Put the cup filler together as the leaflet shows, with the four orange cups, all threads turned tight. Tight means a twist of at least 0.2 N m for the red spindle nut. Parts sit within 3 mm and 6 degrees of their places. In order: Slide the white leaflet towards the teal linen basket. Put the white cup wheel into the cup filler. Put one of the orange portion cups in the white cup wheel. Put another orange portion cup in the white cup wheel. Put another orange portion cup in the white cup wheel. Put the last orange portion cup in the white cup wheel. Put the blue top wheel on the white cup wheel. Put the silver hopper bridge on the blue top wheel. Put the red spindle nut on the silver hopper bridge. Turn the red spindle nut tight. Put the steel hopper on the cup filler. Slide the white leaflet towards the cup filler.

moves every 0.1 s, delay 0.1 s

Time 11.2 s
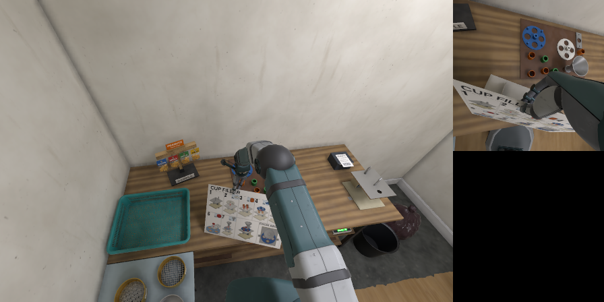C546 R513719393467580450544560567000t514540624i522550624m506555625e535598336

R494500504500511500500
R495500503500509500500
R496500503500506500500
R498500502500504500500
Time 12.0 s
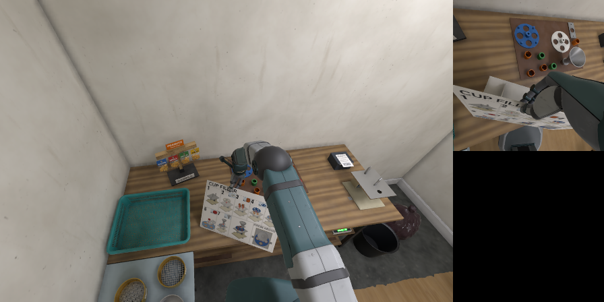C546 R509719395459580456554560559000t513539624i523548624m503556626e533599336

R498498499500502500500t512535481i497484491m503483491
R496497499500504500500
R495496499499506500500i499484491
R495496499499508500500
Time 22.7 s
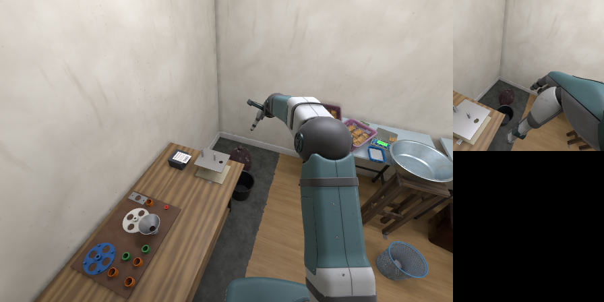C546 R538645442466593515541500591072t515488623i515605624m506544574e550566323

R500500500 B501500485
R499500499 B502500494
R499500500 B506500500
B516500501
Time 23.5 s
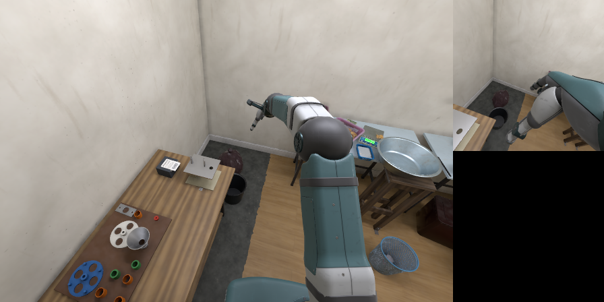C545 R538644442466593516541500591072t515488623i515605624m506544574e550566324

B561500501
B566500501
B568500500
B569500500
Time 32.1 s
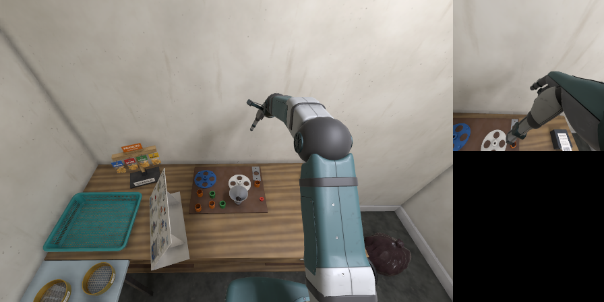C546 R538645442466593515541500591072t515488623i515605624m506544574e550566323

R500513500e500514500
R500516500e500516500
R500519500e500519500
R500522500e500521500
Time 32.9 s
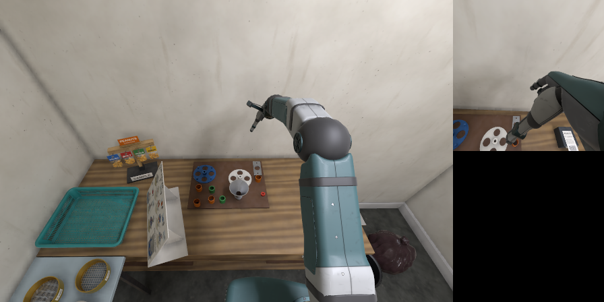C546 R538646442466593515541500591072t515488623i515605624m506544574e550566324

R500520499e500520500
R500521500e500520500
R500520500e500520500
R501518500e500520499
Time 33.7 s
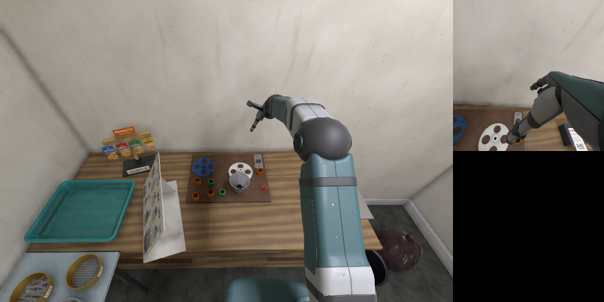C546 R538646442466593515541500591072t515488623i515605624m506544574e550566324

R500520500e500520500
R500519500e500520500
R500520500e500520500
R500520500e500520500
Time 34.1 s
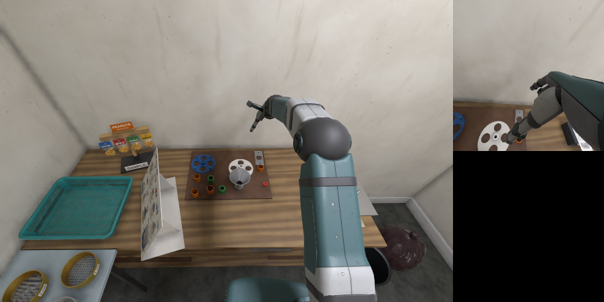C546 R538646442466593515541500591072t515488623i515605624m506544574e550567324

R500520499e500520500
R500520499e500521500
R500522500e500522500
R501522500e500522500
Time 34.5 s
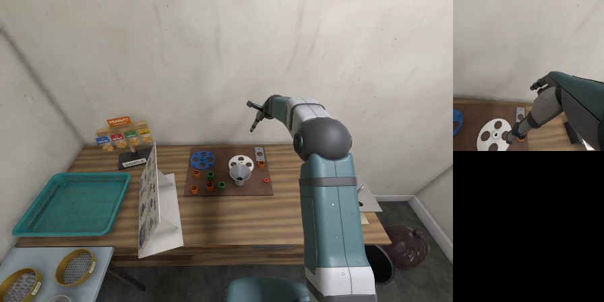C546 R538646442466593515541500591072t515488623i515605624m506544574e550566324

R501521500e500522500
R500521500e500522500
R500522500e500522500
R500522500e500522500
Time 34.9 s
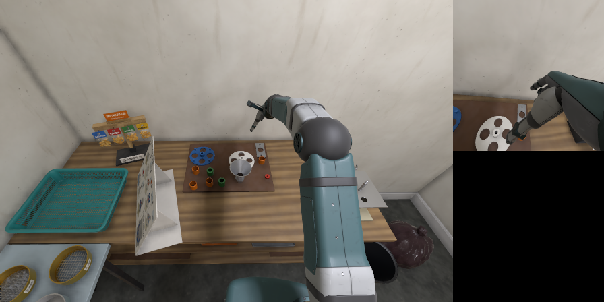C546 R538646442466593515541500591072t515488623i515605624m506544574e550566324

R500522500e500522500
R500521500e500522500
R500522500e500522500
R500521500e500521500
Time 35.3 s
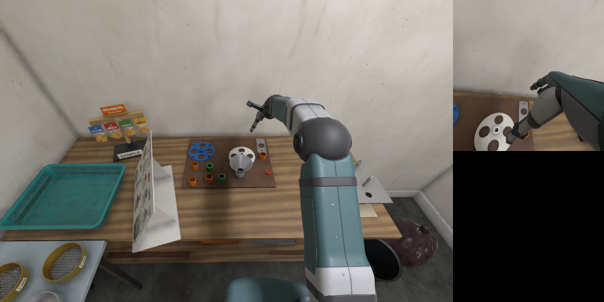C546 R538646442466593515541500591072t515488623i515605624m506544574e550566324

R500521500e500521500
R500520500e500521500
R500521500e500521500
R501521500e500521500
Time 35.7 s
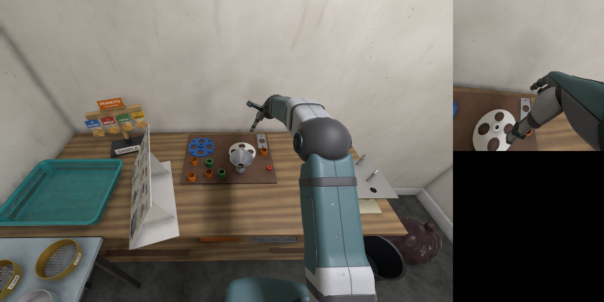C546 R538646442466593515541500591072t515488623i515605624m506544574e550566324

R501521500e500521500
R500521500e500521500
R500521500e500521500
R500521500e500521500
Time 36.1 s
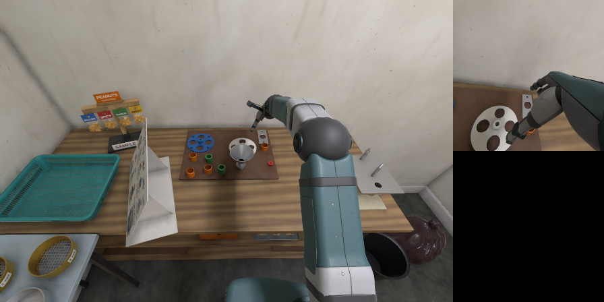C546 R538646442466593515541500591072t515488623i515605624m506544574e550566324

R500520500e500520500
R500517500e500519499
R500514499e500518498
R500510500e500514498
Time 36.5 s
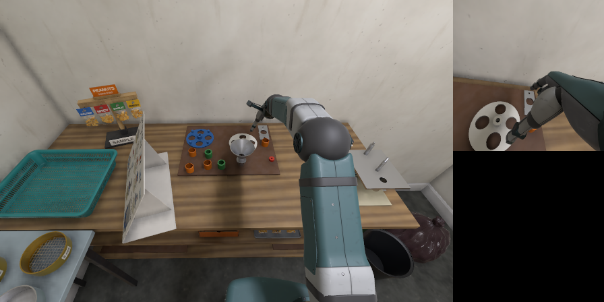C546 R538646442466593515541500591072t515488623i515605624m506544574e550566324

R500507500e500509500
R500504500
hold
hold
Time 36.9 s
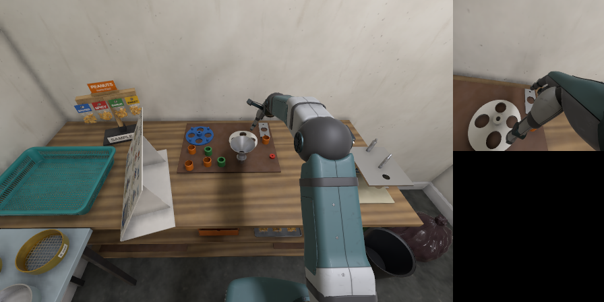C546 R538644442466593515541500591072t515488623i515605624m506544574e550566323

hold
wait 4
R497506500t500505502i500490502
R494513501500499500500t500512502i500482502
R490521501500498500500t500512501
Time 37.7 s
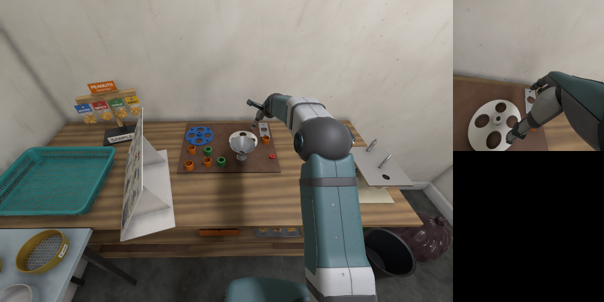C546 R537645442466593515541500591070t515489623i515603624m506544574e550567323

R488526501500498500500t500511500i500489500
R486529501500498500500t500507500i500490500
R486528502500498500500i500489500
R489524502500498500500t500503498i500495500
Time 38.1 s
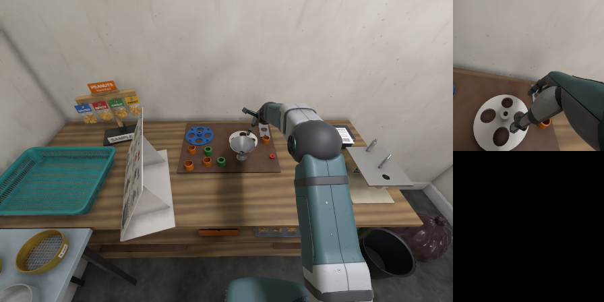C546 R532657442465593514538500593044t515504626i515582626m506544574e548573327

R492519502t500508499i500495500
R496510501t500510500
Rt500511500
R500500500i501491499m500500499
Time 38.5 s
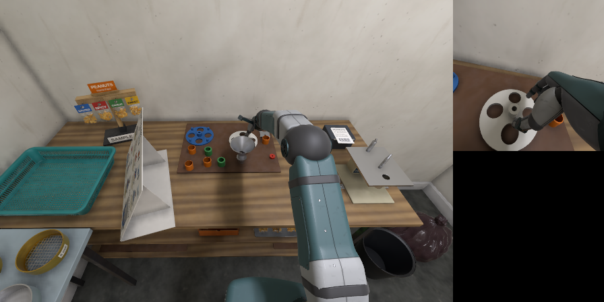C546 R529664443465593513537500593034t515510624i515576626m506544574e547576329

Rt500502500i500499500m500500499
R499501500t500503499i500497499
R497505500t500501500i500504500m500500501
R495510501500499500500i500503500
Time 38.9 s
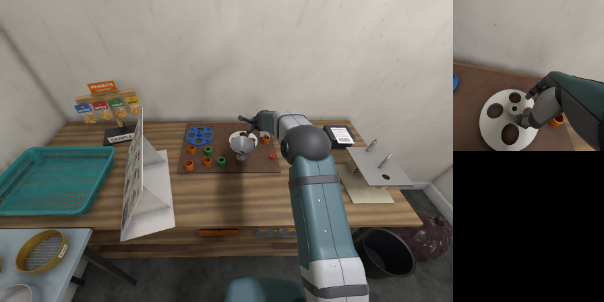C546 R529664443465593514537500593026t515517624i515572625m506544574e547576329

R493516503
R492519503500499500500i499500500
R493518503t500505500i500495500m500500499
R495514502500499500500t500503500i500497500m500500499
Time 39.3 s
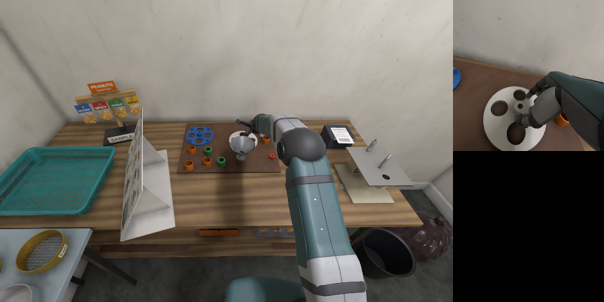C546 R526670444465593513535500594026t515518624i515575625m506543575e545580331

R497508501t500506499i501495499
Rt500501500i500501500m500500501
R500500500i500501500m500500501
Rt499504500i499496500
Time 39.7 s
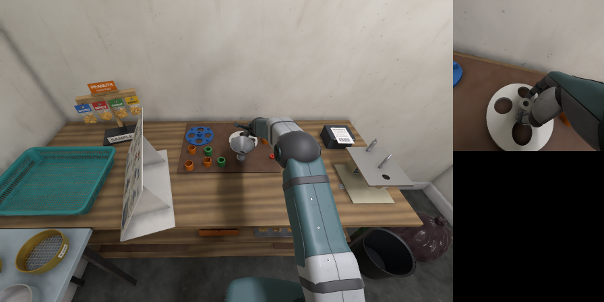C546 R525674444465593513535500594020t515522624i516572625m506543574e545583333

Rt500511500i500489500
Rt500508500i500492500
Rt500504499i500497499m500500499
Rt500508498i501493498m500500497
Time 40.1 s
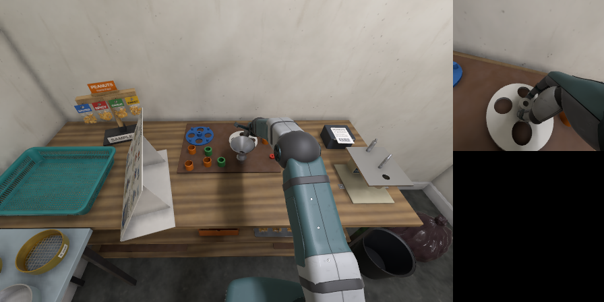C546 R525674444465593513535500594011t515528624i515566625m506543574e545583333

Rt501513496i502488496
Rm500500497
Rt501514496i502487496m500500497
Rm500500497
Rm500500497
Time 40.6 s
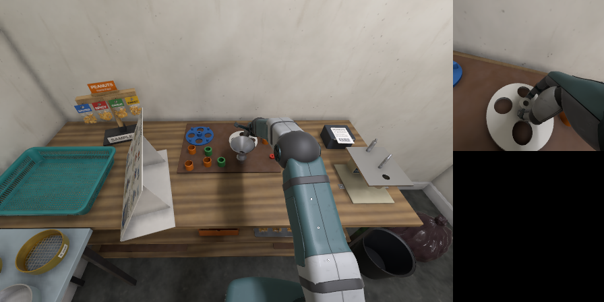C546 R525674444465593513535500594010t515529624i516565625m506544569e545583333

Rm500500497
hold
Rm500500497
R500499500
hold
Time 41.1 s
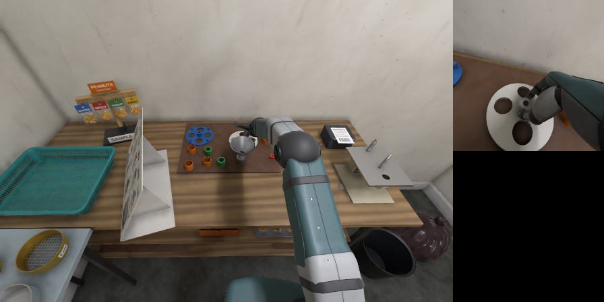C546 R525674444465593513535500594010t515529624i516565625m507544565e545583333

Rm500501498
hold
hold
R500490499
R502481499
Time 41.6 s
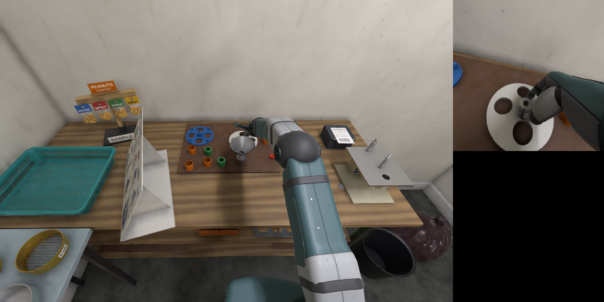C546 R525674444465593512535501594010t515529624i516565625m507545563e545583333

R507471498501501500500
R514467495500502500500
R525464491500504500500
R535465488500505500500
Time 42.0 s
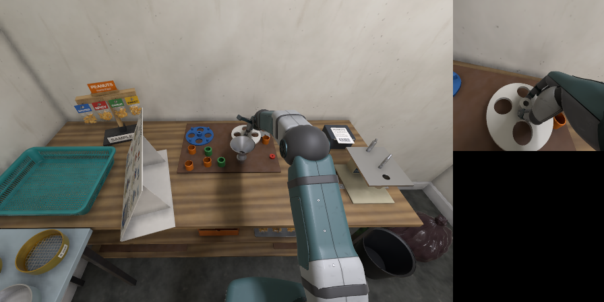C546 R529661443465593514537500593010t515529624i516565625m507545563e546576329

R542470484500506500500
R546474481499507500500
R547477479499507500500
R547478477500507500500
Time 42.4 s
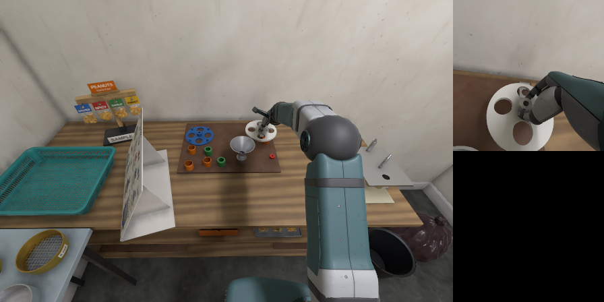C546 R547649436466593517545500589010t515530624i516565625m507545563e553564322

R546480474500508500500
R546480473500508500500t503513496
R545480471499508500500
R545479470499508500500
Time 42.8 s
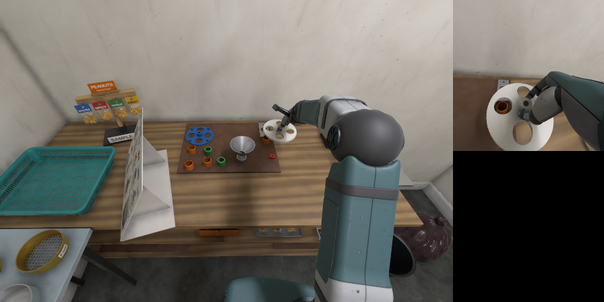C546 R566641426468592521555500583010t515530624i516565625m507545563e559554312

R544478470499508500500
R543477471499508500500
R543475472500508500500
R544473474500508499500
